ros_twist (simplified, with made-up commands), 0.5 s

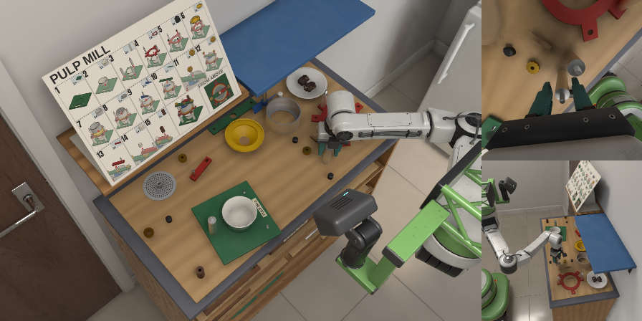R 766 -173 78, 0 0 -100, -72 -69 0, 39. Base. Camera 341 601 1359, 39 -36 -85, -68 -74 0

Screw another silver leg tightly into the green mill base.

twist: {linear: {x: -0.001, y: 0.001, z: 0.003}, angular: {x: 0.00, y: 0.00, z: 0.01}}
gripper: {position: 0.000}
cmd_vel: {linear: {x: 0.000, y: 0.000}, angular: {z: 0.000}}
